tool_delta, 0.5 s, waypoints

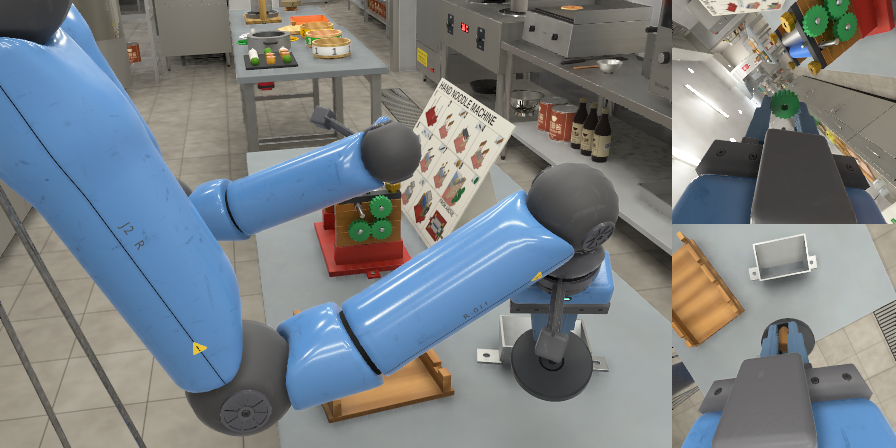R 225 433 638, 14 87 48, 98 -6 -17, 14. L 24 346 1002, -15 32 94, -70 64 -33, 36. Base. Camera 600, -2 42 91, 100 4 0

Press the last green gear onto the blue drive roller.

R501500500500500500486 L601581507525474494464 B500500500
